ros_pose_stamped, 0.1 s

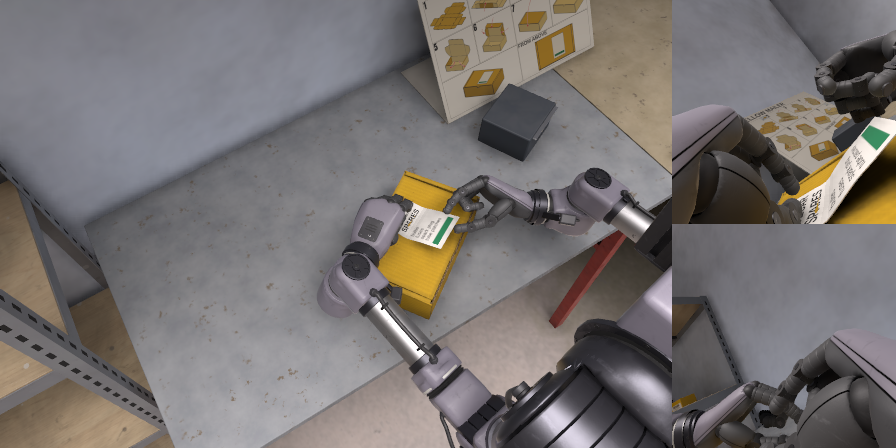R 396 -51 130, 21 96 -19, 87 -10 48, 12, tips 15 27 125, 22 65 126, 5 43 74, -11 40 66, -27 37 59. L 481 -2 89, 28 -64 -71, -28 65 -70, 0, tips 17 -42 121, 22 -61 125, 5 -44 74, -11 -40 66, -27 -38 60. Base. Camera 79 390 1028, 43 -26 -86, -63 -77 -8
right_pose: {position: {x: 0.3959, y: -0.0506, z: 0.1296}, orientation: {x: -0.461, y: -0.620, z: -0.579, w: 0.260}}
right_gripper: {position: 0.0121}
right_thumb: {thumb_x: 0.0153, thumb_y: 0.0273, thumb_z: 0.1245}
right_index: {index_x: 0.0221, index_y: 0.0654, index_z: 0.1258}
right_middle: {middle_x: 0.0050, middle_y: 0.0434, middle_z: 0.0739}
right_ring: {ring_x: -0.0113, ring_y: 0.0399, ring_z: 0.0659}
right_little: {little_x: -0.0270, little_y: 0.0374, little_z: 0.0591}
left_pose: {position: {x: 0.4811, y: -0.0019, z: 0.0885}, orientation: {x: -0.189, y: 0.906, z: -0.371, w: 0.077}}
left_gripper: {position: 0.0000}
left_thumb: {thumb_x: 0.0168, thumb_y: -0.0420, thumb_z: 0.1212}
left_index: {index_x: 0.0217, index_y: -0.0610, index_z: 0.1252}
left_middle: {middle_x: 0.0050, middle_y: -0.0437, middle_z: 0.0742}
left_ring: {ring_x: -0.0113, ring_y: -0.0400, ring_z: 0.0662}
left_little: {little_x: -0.0271, little_y: -0.0380, little_z: 0.0599}
base: {forward: 0.0000, left: 0.0000, turn_left: 0.000}

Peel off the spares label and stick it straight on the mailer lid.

right_pose: {position: {x: 0.3977, y: -0.0512, z: 0.1360}, orientation: {x: -0.421, y: -0.685, z: -0.557, w: 0.208}}
right_gripper: {position: 0.0122}
right_thumb: {thumb_x: 0.0152, thumb_y: 0.0275, thumb_z: 0.1245}
right_index: {index_x: 0.0224, index_y: 0.0653, index_z: 0.1258}
right_middle: {middle_x: 0.0050, middle_y: 0.0439, middle_z: 0.0737}
right_ring: {ring_x: -0.0114, ring_y: 0.0399, ring_z: 0.0660}
right_little: {little_x: -0.0272, little_y: 0.0372, little_z: 0.0589}
left_pose: {position: {x: 0.4779, y: -0.0024, z: 0.0728}, orientation: {x: -0.189, y: 0.908, z: -0.366, w: 0.076}}
left_gripper: {position: 0.0400}
left_thumb: {thumb_x: 0.0093, thumb_y: 0.0026, thumb_z: 0.1242}
left_index: {index_x: 0.0215, index_y: -0.0612, index_z: 0.1252}
left_middle: {middle_x: 0.0050, middle_y: -0.0441, middle_z: 0.0741}
left_ring: {ring_x: -0.0114, ring_y: -0.0395, ring_z: 0.0658}
left_little: {little_x: -0.0271, little_y: -0.0380, little_z: 0.0600}
